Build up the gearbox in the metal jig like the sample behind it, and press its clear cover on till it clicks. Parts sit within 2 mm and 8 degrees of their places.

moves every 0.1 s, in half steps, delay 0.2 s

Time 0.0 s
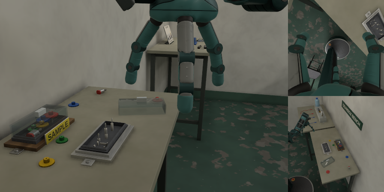C518 R513525345499600499502501600148t500416653i573542653m427542653e566488398

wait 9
R498500502
R493502507502500502500t500506500i495497500m505497500
R486504518503498506500t500512500i490494500m510494500
R472508534505496509500t500511500i490494500m510494500
R460512551510494515500t500509500i491495500m509495500
R445514573514490518500t500506500i491495500m509495500
R435516591519488522500t500505500i491495500m509495500
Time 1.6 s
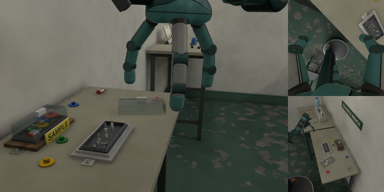C518 R510526348495600501501499600130t500426653i564537653m436537653e565488400

R433516605523484523500t500505500i491495500m509495500
R434516615525482525500t500507500i491495500m509495500
R437516623527482523500t500508500i491495500m509495500
R443514624529480521500t500508500i490494500m510494500
R449512627530478516500t500508499i490494499m510494499
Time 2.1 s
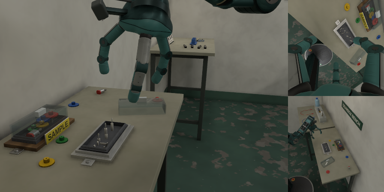C518 R493530373475596516491481598105t500436653i551529653m449529653e564489406

R458510628530476514500t500508500i490494495m510494495
R466510633532476510500t500508500i490494490m510494490
R474510634533474508500t500509500i489494485m511494485
R483512637533472504500t500512494i490494489m510494489
R493512636532470500500t500512490i491495494m509495494
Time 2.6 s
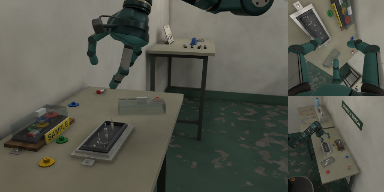C518 R480533407457584532476455586071t500449653i535520648m465520648e564490416

R505514636532468496500t500511487i497498498m503498498
R517518637531466492500t500511489i497498499m503498499
R529522633529464486500t500509493i498499499m502499499
R542524626526464483500t500507497
R555526618522464479500t500500503i495497498m505497498
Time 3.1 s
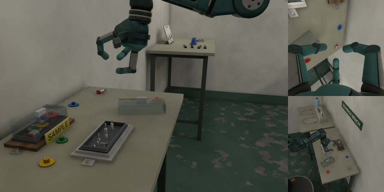C518 R479536443447574541455435561043t500467639i524514637m476514637e566492425

R564528609519464475500t500507499i483490489m517490489
R570528594513466472500t500498499i500500501m500500501
R574528579509470473500t500503498i503502502m497502502
R568526564505476475500t500499500i509505505m491505505
R563522551503480479500t500501500
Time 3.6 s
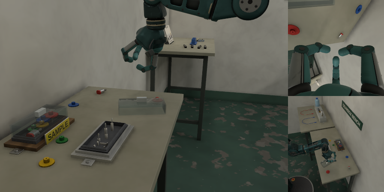C518 R494543473449578537427438530020t500475637i513508631m487507631e572493434

R553516536500484482500
R543514525500486486500
R528510517499492490500
R517506510499496494500
R507502505
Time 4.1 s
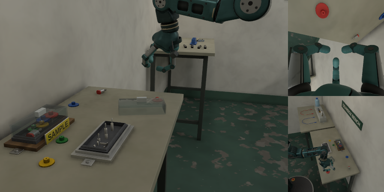C518 R509549485457585530414452514034t500474636i522512636m478512636e576494438

hold
hold
hold
B504500504
B516500514
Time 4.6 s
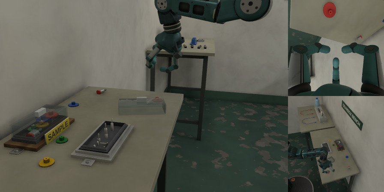C518 R512550486459587529412454513034t500474636i522513636m478512636e576494438

R500500500 B533501528
R494504501500498498500 B547502539
B553502545
B552502543
R498500500 B544501537
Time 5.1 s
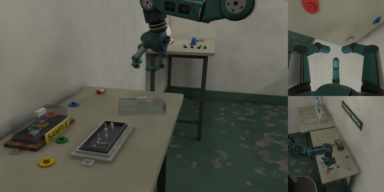C518 R494549484456586525411454504034t500474636i522513636m478512636e565494441

B529501525
B512500511
hold
hold
hold
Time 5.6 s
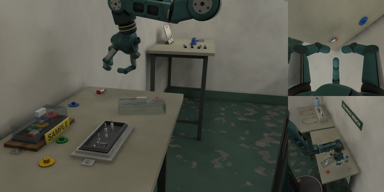C518 R473550481455587520411455496034t500474636i522513636m478512636e546494446

hold
hold
R498502502500502500500
hold
hold
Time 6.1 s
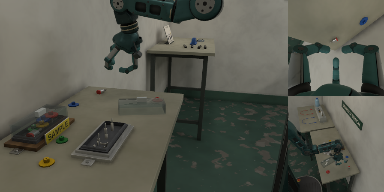C518 R474550481455587521411455496034t500474636i522513636m478512636e546494446

hold
hold
R498502502502494498500
R496500502506486496500
R496500502514474493500
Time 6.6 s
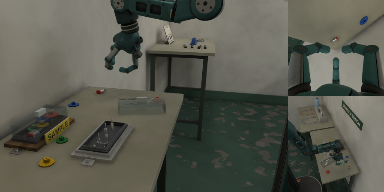C518 R474550482455587521411454497034t500474636i522513636m478512636e546494446

R494498502521462491500
R492500504527448487500
R488500505533438486500
R486500507535434484500
R483500509537434486500
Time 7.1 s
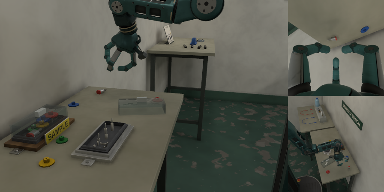C518 R472550483455587521415465461034t500474636i522513636m478512636e546494444

R483500509537434486500
R483500509537432484500
R483500509537434484500
R483500509537434486500
R484500507537434486500
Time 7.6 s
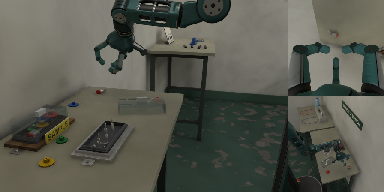C518 R468550485455587521453497412034t500474636i522513636m478513636e549496441

R483500509535434484500
R483504509535434482500
R483508509533434480500
R481512509523434473500
R483516509514436463500
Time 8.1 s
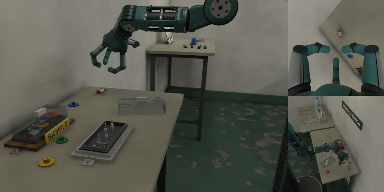C518 R463550487455587522512530405034t500474636i522513636m478513636e554497440

R483514509506438456500
R485516509501440452500
R488516507493446452500
R490516505488456455500
R494512504490470467500
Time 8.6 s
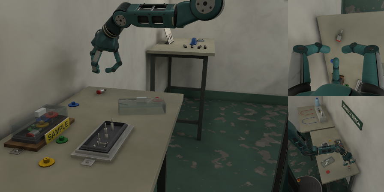C518 R460555489480598509569521431034t500474636i522513636m478513636e546494446

R498508502493484482500
R500504500496494492500
R500500500498498498500
hold
hold
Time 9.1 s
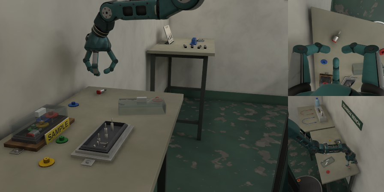C518 R459557489500600500583500445034t500474636i522513636m478513636e534487453

R500502500
R500512500e500510500
R500526500e500526500
R500536500e500538500
R500534500e500538500
R500522500e500524500
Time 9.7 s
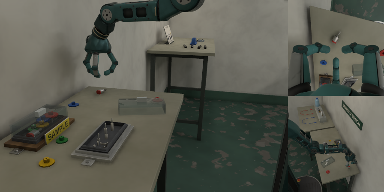C518 R459560489500600500584500445034t500474636i522513636m478513636e533489453

Re500510500
hold
hold
hold
hold
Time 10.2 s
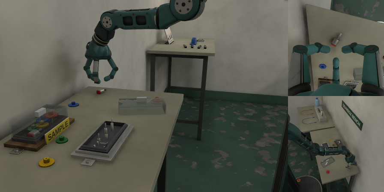C518 R459565489500600500584500445034t500474636i522513636m478513636e533495453

R500508504
R502514508
R503524510
R503532510
R502536506
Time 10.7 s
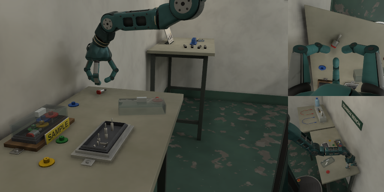C518 R460567490500600500584500445034t500474636i522513636m478513636e533494454

R500534502
R500528498
R500518498500500500500
R500510500
hold
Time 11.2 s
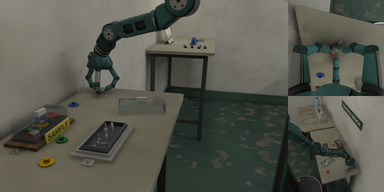C518 R460575491500600500584500445034t500474636i522513636m478513636e530492456

hold
hold
Rt500506500i496498500m504498500
hold
Rt500506500i496498500m504498500
Rt500504500i496498500m504498500
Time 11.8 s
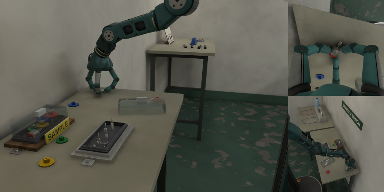C518 R460576491500600500584500445030t500477636i520512636m480512636e529491456

Rt500503500i496498500m504498500
Rt500498500i499500500m501500500
Rt500501498i496498497m504498497
Rt500504496i493496494m508496494
Rt500507495i491495493m509494493
Ri491495494
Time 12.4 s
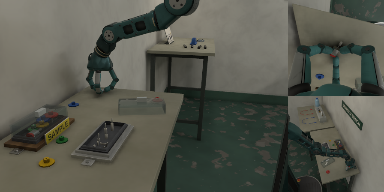C518 R460576491500600500584500445023t500480636i517510636m483510636e529492456

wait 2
R500494498
R500488496m509494494
R501480484
R504472470500498500500
R509466448500496500500
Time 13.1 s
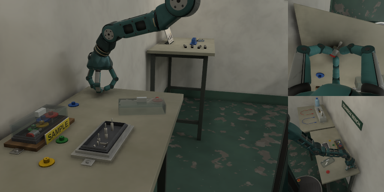C518 R460574491500600500584500445022t500480636i517510636m483510636e530492455

R512462431500494498500
R515462409500492498500
R516464393500490500500
R519470379498490500500
R519474373498490500500
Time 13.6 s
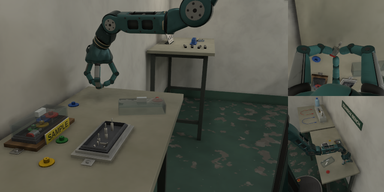C518 R463565473500600500586500449022t500480636i517510636m483510636e539499447

R519482367500488500500i492494495m509493494
R519490365500488498500i492494495m509493494
R519496365498488498500i492494495m509493494
R519500367498488500500i492494494m508493493
R521502367498488500500i492494494m508493493
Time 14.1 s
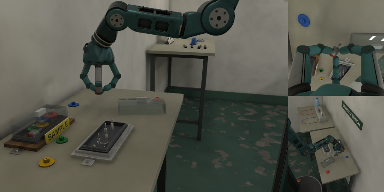C518 R468560439500600501591500458022t500480636i516510636m483510636e549503435

R519502367498488500500i492494494m508493493
R519504369498488500500i492494494m508493493
R519508373498490500500i492493495m508493494
R518512389500490498500i492493494m508493494
R513514405500492498500i492493494m508493494
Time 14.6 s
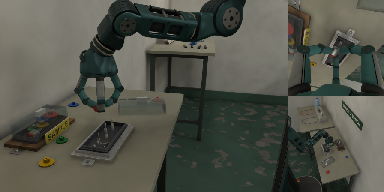C518 R473561405500600500595500468022t500480636i516510636m483510636e551503426

R510516426498494500500i492493494m508493494
R509514444498494500500i492493494m508493494
R506510466i492493494m508493494
R503506482i492493494m508492494
R500504494498500500500i492493494m508492494
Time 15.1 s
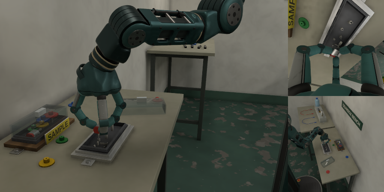C518 R476564384500600501597500474022t500480636i516509636m483510636e547501417

Ri492493494m508492494
Ri492493494m508492494
Ri493493494m508492494
R500500500i493493494m508492494
R502504498i493493494m508492494
R502508498500498502500i493493494m508492494
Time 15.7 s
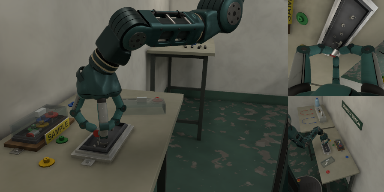C518 R476565383501600500597499474022t500480636i516510636m483510636e547500416

R502514496500496502500i493493494m508492494
R502520496i493493494m508492493
R502522498500498500500i493493494m508492493
R500522500i493493494m508492494
R500518500i493493494m508492494
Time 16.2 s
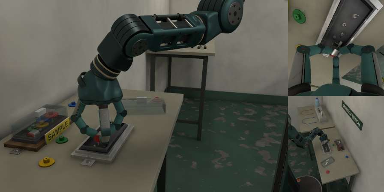C518 R477569382500600500597500476022t500480636i516510636m483510636e547500416

R500512500t500508495i493493494m507492494
Ri493493494m507492494
R500502500i493493494m507492494
Ri493493494m507492494
Ri493493494m507492494
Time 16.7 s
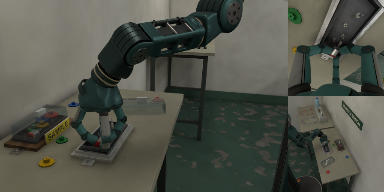C518 R477572382500600500597500477022t500480636i516510636m483510636e546500416

Rt500506497i495494496m506494496
Rt500502499i498498499m502498499
Rt500499500i501500500m499500500
Rt500498500i501501500m499501500
Rt500498500i502501500m498501500
Rt500498500i502501500
hold
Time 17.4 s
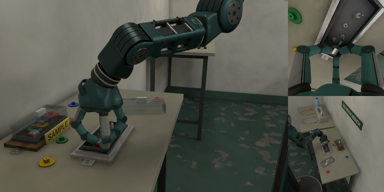C518 R477572382500600500597500477023t500480636i517510636m483510636e546500416

hold
Rm499501500
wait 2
R498488500500502502500t500501500i499500500m501500500
R494476504498506504500t500504498i496498498m504498498
R479458511493524512500t500507497i492495496m508495496
R465446520487544517500t500508496i490494494m510494494
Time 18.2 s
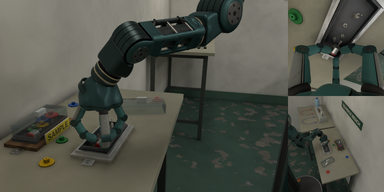C518 R476571382499600500597501476026t500478636i518511636m481511636e547500416

R450436527485560519500t500499501i501500501m499501501
R442432533485570515500t500496503i505503504m495503504
R434430532490576505500
R430432530492576492500
R432436528499572480500
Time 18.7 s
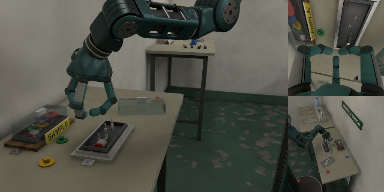C518 R465555388483598493574508434019t500481636i515509635m485509635e545500416

R438440527503566474500
R457452520505548476500
R477466513505528482500
R494482506
hold
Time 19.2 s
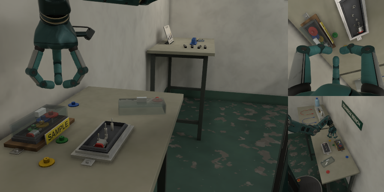C518 R451541395498600499529500404023t500480636i517510636m483510636e518480408

hold
hold
hold
R500508500e498506498
R500522500e498518498
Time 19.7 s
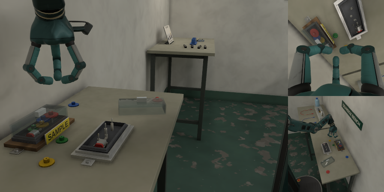C518 R450539395500600500526500404023t500480636i517510636m483510636e514476407

R500536500e498532498
R500548500e498538498
R500548500e498538498
R500540500e498538498
R500536500e498538498
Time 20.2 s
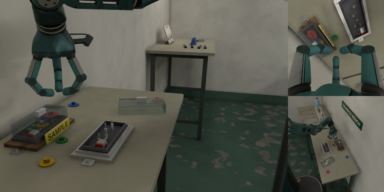C518 R450548395500600500526500404023t500480636i517510636m483510636e514481406

R500536500e500538500
R500538500e498538500
R500538500e498540500
R500538500e500540500
R500538500e500540500
